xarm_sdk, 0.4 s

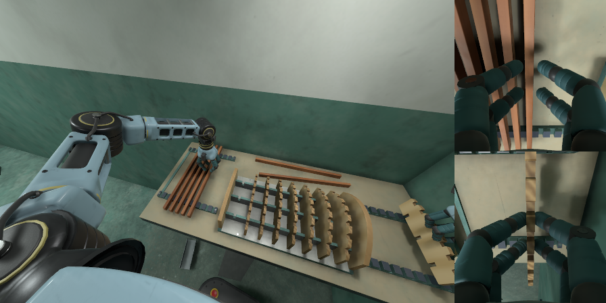R 527 -480 127, 0 0 -100, 13 -99 0, 2, tips 19 -9 130, 19 10 131, -19 10 131, -19 -9 131. L 517 301 59, 0 -1 -100, 13 -99 1, 15, tips 19 15 131, 19 -16 131, -19 -16 131, -19 16 131. Base. Camera 129 33 620, 65 29 -70, 41 -91 0
right.set_servo_cartesian([527.3, -480.4, 127.3, -179.9, -0.3, 7.6])
right.set_gripper_position(17)
right.move_thumb(18.6, -8.7, 130.4)
right.move_index(18.6, 9.8, 131.0)
right.move_middle(-18.6, 9.5, 131.0)
right.move_ring(-18.6, -9.0, 130.7)
left.set_servo_cartesian([517.3, 301.2, 59.3, 179.7, 0.1, 7.3])
left.set_gripper_position(114)
left.move_thumb(18.6, 15.5, 131.0)
left.move_index(18.6, -15.7, 130.9)
left.move_middle(-18.6, -15.8, 131.1)
left.move_ring(-18.6, 15.5, 130.6)
base.move(0.0, 0.0, 0.0)

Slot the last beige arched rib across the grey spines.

right.set_servo_cartesian([517.5, -422.5, 220.4, -179.8, -0.1, 7.6])
right.set_gripper_position(0)
right.move_thumb(18.6, 14.5, 117.0)
right.move_index(18.6, -25.4, 107.5)
right.move_middle(-18.6, -25.6, 107.3)
right.move_ring(-18.6, 23.2, 108.3)
left.set_servo_cartesian([517.2, 301.4, 59.1, 179.6, 0.1, 7.3])
left.move_index(18.6, -15.8, 130.8)
left.move_middle(-18.6, -15.9, 131.1)
left.move_ring(-18.6, 15.6, 130.5)
base.move(-0.2, 0.0, 0.0)
